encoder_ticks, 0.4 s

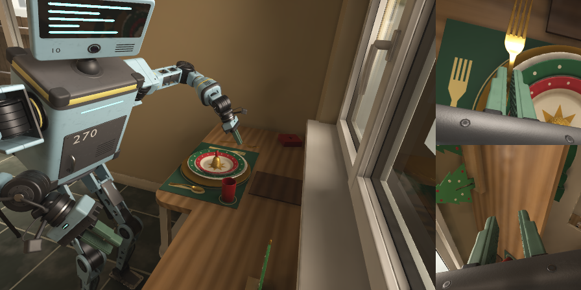R joints 128 77 -109 124 70 -38 -66, 523 -294 188, 61 37 -70, -60 -37 -71, 26. L joints 72 96 -63 116 -116 48 45, 453 530 110, 49 11 -86, 21 -98 0, 6. Torso joints 401. Base. Camera 933 -564 670, -43 79 -44, 86 50 5
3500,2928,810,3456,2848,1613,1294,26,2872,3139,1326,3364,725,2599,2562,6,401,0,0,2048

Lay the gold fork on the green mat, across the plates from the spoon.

3503,2928,811,3456,2850,1610,1293,26,2864,3264,1177,3378,732,2411,2519,0,399,0,0,2048
